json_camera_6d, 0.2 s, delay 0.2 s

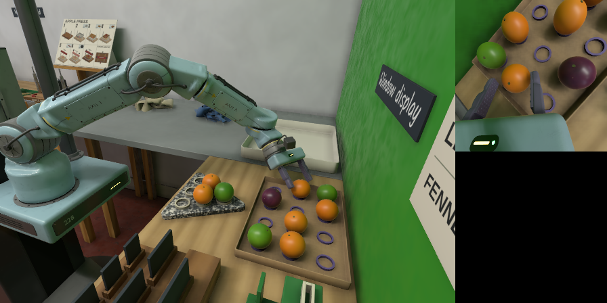R 172 86 669, 38 88 -29, -86 22 -46, 58. Base. Camera 426, 2 -89 -45
{"arm": {"position": [0.172, 0.086, 0.669], "rotation": [0.339, -0.424, -0.840, -0.859, 0.224, -0.460], "gripper": 0.058}, "base": [0.000, 0.000, 0.000]}

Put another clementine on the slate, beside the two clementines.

{"arm": {"position": [0.176, 0.109, 0.673], "rotation": [0.339, -0.424, -0.840, -0.859, 0.225, -0.460], "gripper": 0.058}, "base": [0.000, 0.000, 0.000]}
